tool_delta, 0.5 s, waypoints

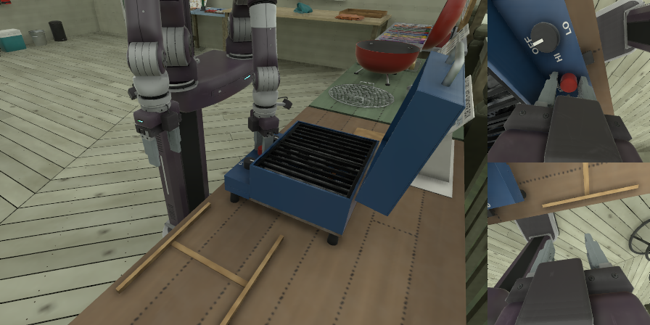R -192 378 595, 0 100 1, -53 1 -85, 60. L 60 477 773, 0 100 -1, -42 1 91, 42. Base. Camera 594, 0 56 83, 100 0 0

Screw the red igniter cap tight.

R500500500 L500500501500500383500 B500500500
